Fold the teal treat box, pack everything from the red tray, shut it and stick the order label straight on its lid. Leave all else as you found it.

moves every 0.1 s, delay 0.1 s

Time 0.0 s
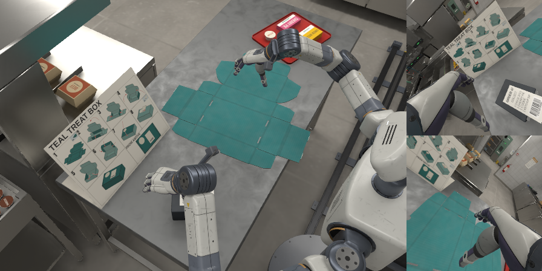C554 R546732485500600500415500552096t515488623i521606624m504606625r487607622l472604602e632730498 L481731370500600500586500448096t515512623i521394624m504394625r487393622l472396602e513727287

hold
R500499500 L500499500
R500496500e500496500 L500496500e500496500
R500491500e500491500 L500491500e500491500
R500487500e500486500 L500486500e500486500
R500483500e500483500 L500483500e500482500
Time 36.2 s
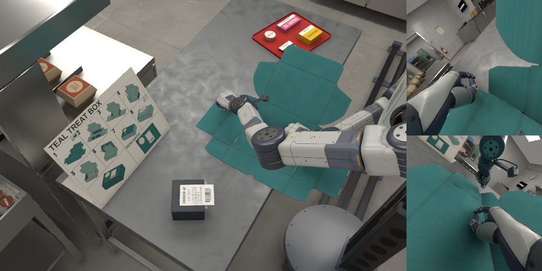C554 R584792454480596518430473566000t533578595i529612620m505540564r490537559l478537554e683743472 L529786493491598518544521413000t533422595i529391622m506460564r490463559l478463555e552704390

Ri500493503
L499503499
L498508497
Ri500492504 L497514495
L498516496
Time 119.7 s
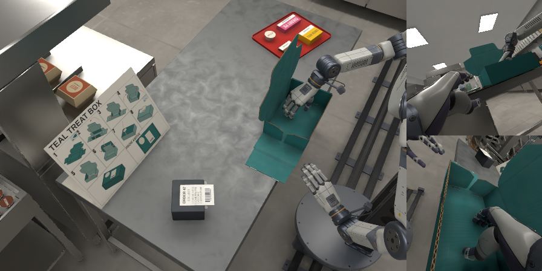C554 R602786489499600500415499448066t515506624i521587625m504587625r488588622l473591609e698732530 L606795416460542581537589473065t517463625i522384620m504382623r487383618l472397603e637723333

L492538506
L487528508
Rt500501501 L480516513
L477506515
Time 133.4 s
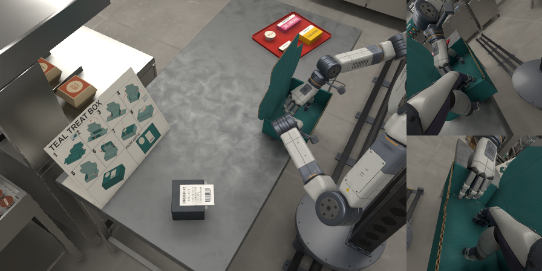C554 R602786489499600500415499448068t515505624i521588625m504588625r488588622l473591609e699732530 L589783452501600499448500415044t515465624i526398626m504414629r487413621l472405607e599729357

Lt499495501r500502501
Lt500494500
Rt500503500 L501502504t500507501i495502500m500506497r500505500l500505502
Lt501509500
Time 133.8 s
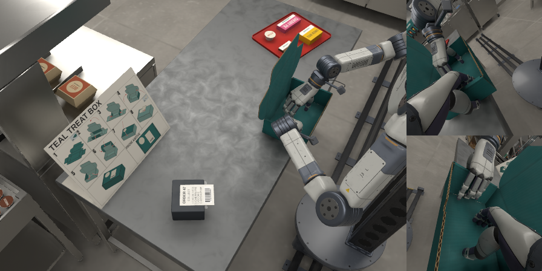C554 R602786489499600500415499448068t515505625i521588625m504587625r488588622l473591609e699732530 L589784452501600499448500415042t514464625i526398626m504415629r487416622l472404607e599729357

Rt500503500 L500502503i496504500r500505500l500505502
Rm501499500 Li499504500r500505500l500505501
Lt500503500m500501499r500499500l500504500
Rt500503500 Lt500503500i500503500r500499500l500504500
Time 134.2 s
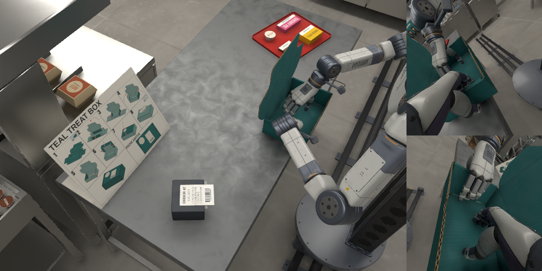C554 R602786489499600500415499448067t515505625i521588625m504588625r488588622l473591609e699732530 L590784453501600499448500415046t515472625i521403626m504419626r487421622l472412609e599729358

Rm500498501 L498501499i500503500l500504500
L498501498t500502500l500505500
L498501498t500502500i500502499m500501500l500504500
L497500498t500502500i500502499l500504500
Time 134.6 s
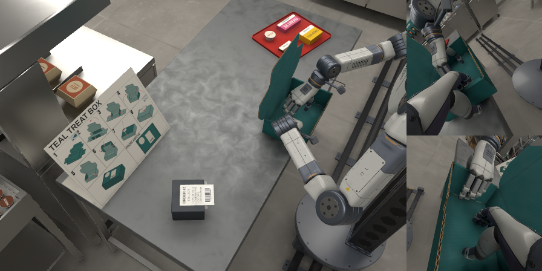C554 R602786489499600500415499448067t515505624i521588625m504588625r488588622l473591609e699732530 L589784452501600499448500415047t515475624i521407626m504418625r487420622l472418609e599729357

L497500498t500502500i500503500l500504500
L497501498i500506500m500501500l500504500
L498501498t500502500r500501500l500504500
Rm500499501 L498500498i500505500l500504500
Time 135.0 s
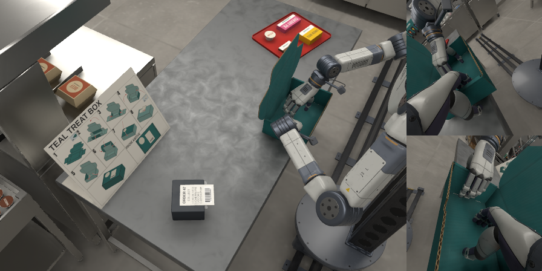C554 R602786489499600500415499448067t515505624i521588625m504588625r488588622l473591609e699732530 L589784451501600499448500415048t515477625i521411625m504417626r487419622l472423609e599729356

L498500498i500505500l500499500
Lt500501500i500505500r500501500
L497501499t500501500i500505500m500501500
Lt501492498m500503499l500498500
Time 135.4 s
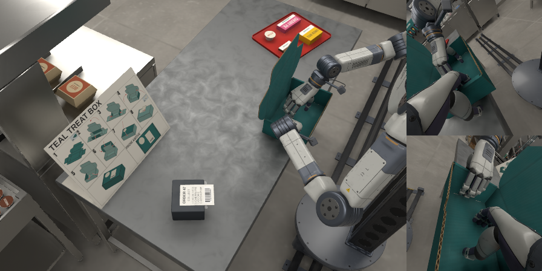C554 R602786489499600500415499448067t515506624i521588625m504588625r488588622l473591609e699732530 L588784451501600499448500415047t515479625i521417625m504417626r487418622l472422609e599728356

L498501499t502475493i499513499m500508498r500503499
Rt501503500 Lt504462485i499522496m500513497r501506499l501500500
Rm499499500 Lt504467485i499523496m500513498r501506499l500502500
Lt503475487i500525494m501515497r500506500l500502500
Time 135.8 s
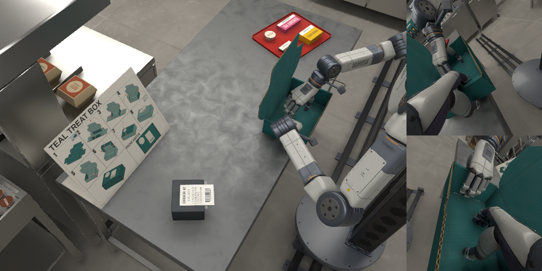C554 R602786489499600500415499448067t515506624i521588625m504588625r488588622l473591609e699732530 L588784451501600499448500415023t516459620i521421625m504421625r488421621l473421609e599728356

Lr500506499
Rm500499501 Lt503476487i499523494m500513497r500506499l500502500
Rt501504501 Lt503476487i499520495m500510498r500505500
L499498503t503478488m500506499l500502500
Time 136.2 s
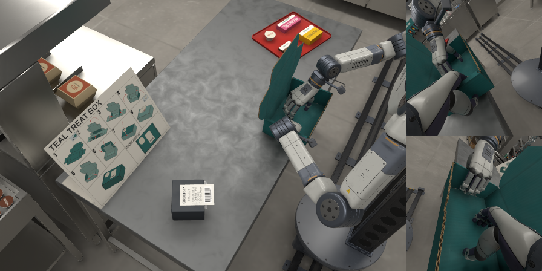C554 R602786489499600500415499448067t514505624i521587625m504587625r488588622l473591609e699732530 L588785449501600499448500415004t517453618i521434623m504433623r488428620l472424609e599728355

Rt502505501 L498497502501500501500t503477488i500515496m500506499r500504500l500502500
Lt503476487i499517495m500508498r500504499l500502500
Li499518494m500510497r500504499l500502500
Lt503476486i499519494l500502500
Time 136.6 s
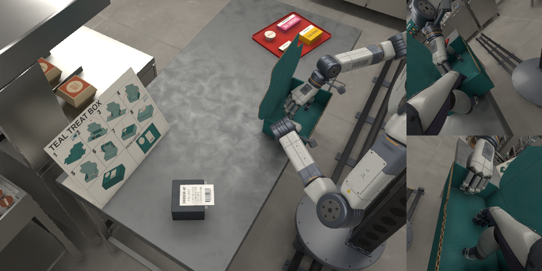C554 R602786489499600500415500448067t514505625i521588625m504588625r488588622l473591609e699732530 L588784449500600500448500415003t517452619i521433624m504433624r488432621l473426609e599728355

Lt503475485m500510497r500503500l500502500
Ll500502500
Rm501500501 Lt503474484i500519493m501511496r500503500l500502500
Lt503477486i500518494m501510496l500502500
Rt502504500 L498502502501500499500t502482491i499515496m501508497
L497506501503499498500t501486493i499512496m500507497l500502500
L497508500504499498500t500488495i499510497m500506498
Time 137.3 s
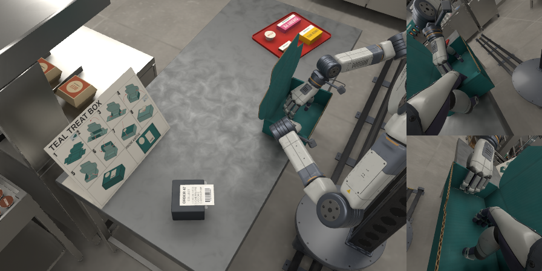C554 R602786489499600500415499448067t515506624i521588625m504588625r488588622l473591609e699732530 L587784450501600501447502415004t517452620i521434625m505434624r487433621l473430609e598728355

Rt502504500m500500501 L497511500505499498500t500490495i499509497r500502500
L497513500504500497500t499491496i499508498m500505498l500501500
L497514500503500497500t499491496i500506499m500504499r500501500
L497515499502499498500t501490496i500508498r500502499
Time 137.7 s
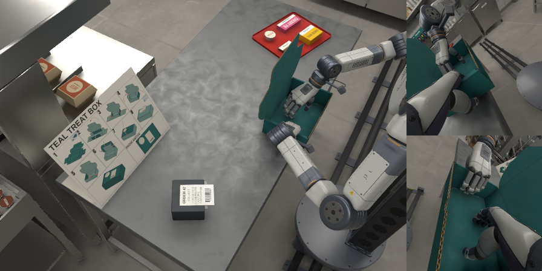C554 R603786489499600500415499448067t515506624i521588625m504589625r488588622l473591609e699732530 L587786450504600509447510416004t516454620i521435624m505435623r487434621l473431609e600728354

L498515499501499498500t501490496i500507498
Rt503503501 L498515498m500502500
L497516498
L497517498t500490496
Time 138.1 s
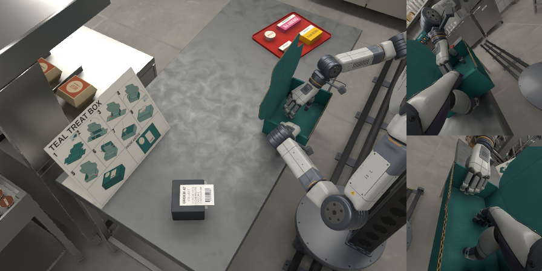C554 R603786489499600500415499448067t514507624i521588625m504589626r488588622l473591609e699732530 L587786450504599511447512416005t517456621i521436624m505436624r487435621l472430609e600728354

Li499505499
Rt503502500m501498500
hold
Rt504501500
hold
L497515498497498499500t501485494i500507499m500502500
R501504502499501499500m501497500 L499508499492498502500t503473485i499514496m500506498r500502500l501502500
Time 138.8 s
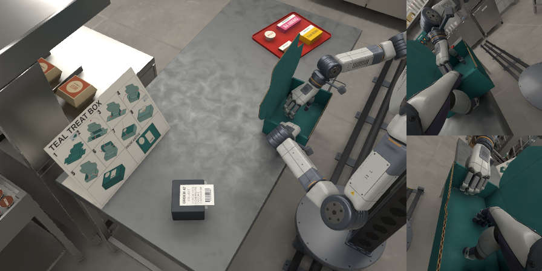C554 R603786489499600501415499448067t515507624i521588625m504589625r488588622l473591609e699732530 L588787450505599511447512416005t516456621i521437623m505436624r487436620l472430609e600728354

R500500503 L499501501488498504500t504469481i499517494m500508497r501503500
R496500505499502499500t503500500 L495500504491499504500t504469481i499519493l500503500
R491499508t501499500m499497501 L489500507m500509496r501505499
R485500510t498498500 L484501510r500505499l500502499
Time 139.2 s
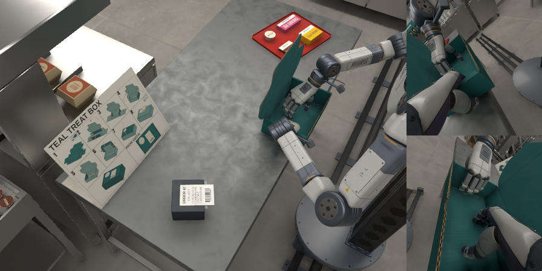C554 R602786490500600499414500449065t518507625i521588625m505587625r488588622l473591609e699732531 L586786451500600500447500415003t516455621i520437624m504436624r488435621l473433609e598729356

R480500512500501500500t497499500m499500500 L479501513500500500500t505468480m500510496l500503499
R478500514t497499500m500502500 L476501515499501500500
R477501515500501500500 L475501515499501500500
R477501515 L476501516500501500500
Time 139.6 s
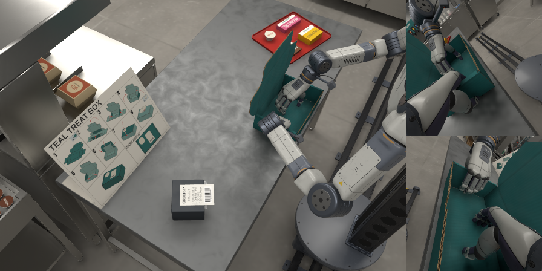C554 R594785496500600499413500450066t515506625i521588625m504587626r488588622l473591609e693731532 L577786456500600500446500416003t516455622i520437624m504436624r488436621l472436609e594729363

R478500514501501500500m500501500 L477501515
R478500513501502500500 L476501515500501501500
R478501513 L476501514
R478501514500501500500 L476501514
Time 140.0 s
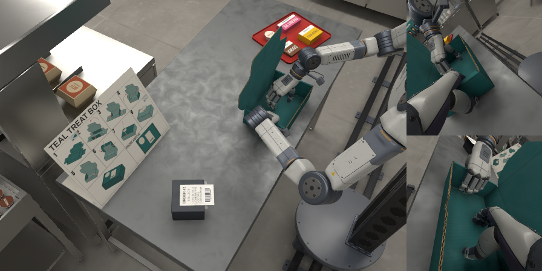C554 R584785501500600500412500452067t515506625i521588625m504588626r488588622l473591609e684730532 L567786462500600500444500417003t516455622i520437624m504436624r488436621l472436609e589728372

R479501514500501500500 L477501515500501500500
R483501511 L480501512
R488501508500501501500 L486501509
R494503504 L493501504
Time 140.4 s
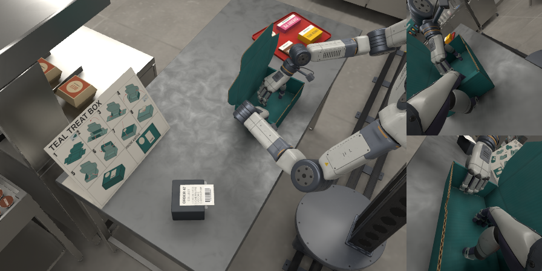C554 R576785506500600500412500453067t515506625i521588625m504588625r488588622l473591609e677729532 L558786467501600500443500418003t516455622i520437624m504436624r488436621l472436609e584727381

R498506501
R500508500m500501500
R501510500500500499500
R501510501 Lt505468479r500505498
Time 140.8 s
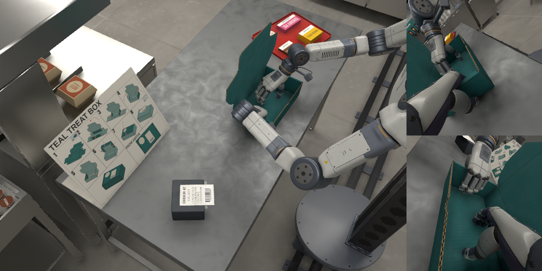C554 R575786507499600500411499454067t515504624i521588625m504586625r488588622l473591609e675729531 L557786468500600500443500418003t516455622i520437624m504436624r487436621l472436609e583726383

Rt500502500
R502510501m499504501
Rt500503500
Ri499501500m499505501
Rt500504500
Re502505499 L499500501e501505500
Rm499506501e502508500 Le501508499
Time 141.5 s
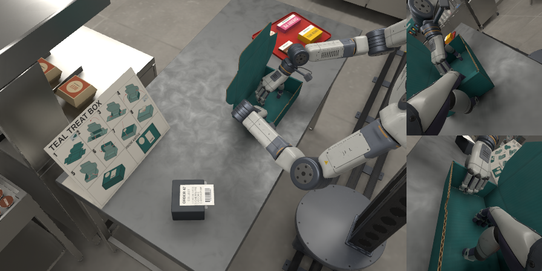C554 R575786507499600500412499453068t515504624i521588625m504586625r488588622l473591609e675729531 L557786468500600500443500418003t516455621i520437624m504436624r487436621l472436609e583726383

R501509501t500504501e502510501 Le499510497
R501509501t500505501i500500501e502512501 Le497510496
Rm499506502e502514502 Le497512496
Rm499506502e502515503 Le497513496
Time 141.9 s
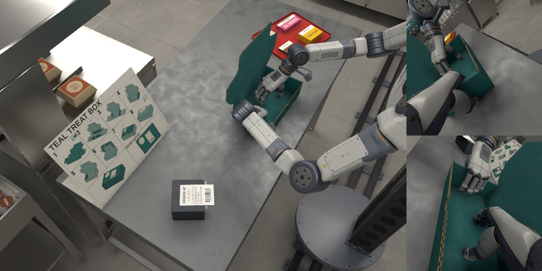C554 R575786507500600500411499453068t515504624i521588626m504587625r488588622l473591609e675732532 L557786468500600500443500418003t516455622i520437624m504436624r487436621l472436609e583730382

Re501516503 Le496514496
Re501517504 Le496515496
Rt500506500e500518504 Lm501509497l499500501e495516496
Ri500500499m500506501e500518504 Le495517497
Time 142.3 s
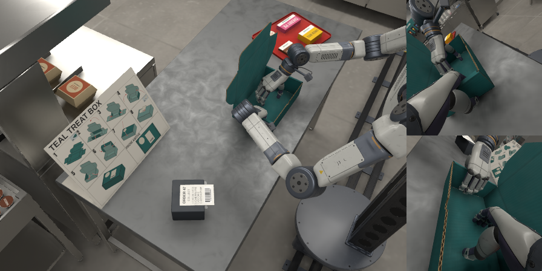C554 R575786507499600500411499454068t515505624i521588626m504588625r488588622l473591609e675738534 L557786468500600500443500418003t516455622i520437624m504436624r487436621l472436609e581736381

Re499518504 Le495517497
Re499519504 Ll501503499e495517498
Re499519503 Le495517498
Re498518503 Le495517499
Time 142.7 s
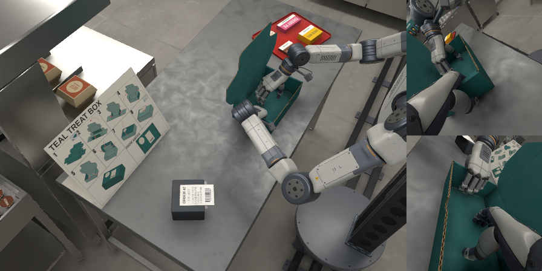C554 R575786507499600500411499454068t515505624i521588625m504588625r488588622l473591609e675745537 L557786468500600500443500418003t516455622i520437624m504436624r487436621l472436609e579743380

Re498518504 Le495516499
Rt500506500e498518504 Le494516499
Re498517503 Le495515499
Re498515502 Le496513500
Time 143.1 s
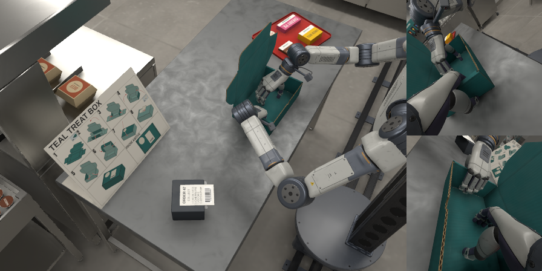C554 R575786507499600500411499454068t515505624i521588625m504589625r488588622l473591609e673752539 L557786468500600500443500418003t516455622i520437624m504436624r487436621l472437609e577750379

Rt500506501e499512501 L499501500e497510500
R501510500e499510501 Le497509500
Rm500504501e500509501 Lt506467479l500501500e498507500
R500511500
